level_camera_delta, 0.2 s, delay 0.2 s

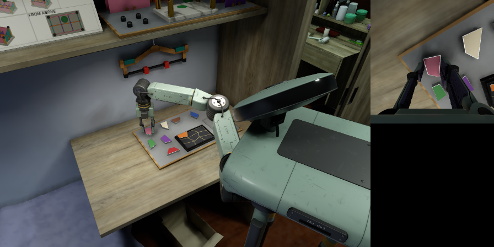R -214 899 1059, 0 100 0, 100 0 5, 36. Base. Camera 943, -1 63 77, 100 2 0

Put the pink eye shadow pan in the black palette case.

R548469477500453500494 B500500500
